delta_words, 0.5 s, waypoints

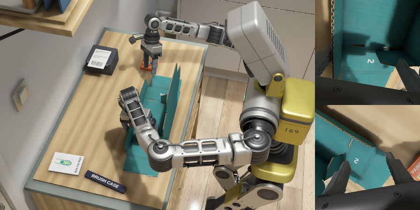R -33 1338 1295, -7 92 -37, -47 30 83, 64. L -63 1378 987, 18 98 -5, 95 -19 -26, 110. Base. Camera 1452, 0 78 63, 100 0 0

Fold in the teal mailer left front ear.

R left 34 near 21 tipaway 20 ccw 44 tipleft 6 L down 4 tipleft 1
